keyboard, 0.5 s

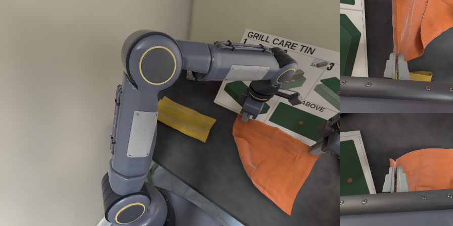R 445 458 232, 5 100 7, -58 9 -81, 3. L 268 458 358, 5 100 7, -55 9 -83, 3. Base. Head 35 50. Camera 1379, 0 77 64, 100 0 0

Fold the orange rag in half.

R> d13 r109 w2 i8 l6 z2 L> d10 r109 w1 i8 e1 l5 z3
